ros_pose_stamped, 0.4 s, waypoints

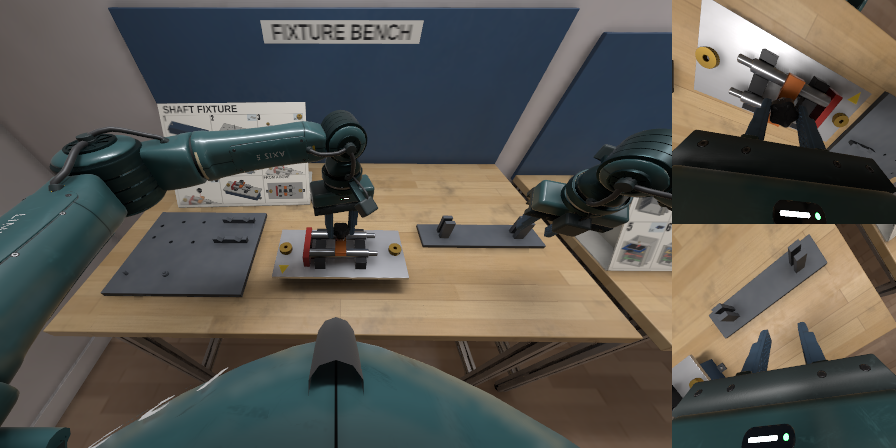R 431 -398 153, 37 -17 -91, -40 -92 1, 38. L 454 -10 120, 0 0 -100, -22 98 0, 35. Base. Head 0 46. Camera 110 0 491, 70 0 -72, 0 -100 0
right_pose: {position: {x: 0.4311, y: -0.3981, z: 0.1525}, orientation: {x: 0.957, y: -0.198, z: 0.205, w: 0.047}}
right_gripper: {position: 0.0383}
left_pose: {position: {x: 0.4537, y: -0.0102, z: 0.1199}, orientation: {x: 0.112, y: -0.994, z: 0.000, w: 0.001}}
left_gripper: {position: 0.0355}
base: {forward: 0.0000, left: 0.0000, turn_left: 0.000}
head: {pan: 0.000, tilt: 0.798}

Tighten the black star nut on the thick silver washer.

right_pose: {position: {x: 0.4312, y: -0.3981, z: 0.1525}, orientation: {x: 0.957, y: -0.198, z: 0.205, w: 0.047}}
left_pose: {position: {x: 0.4547, y: -0.0102, z: 0.1199}, orientation: {x: 0.103, y: -0.995, z: 0.000, w: 0.001}}
left_gripper: {position: 0.0505}
head: {pan: 0.002, tilt: 0.797}
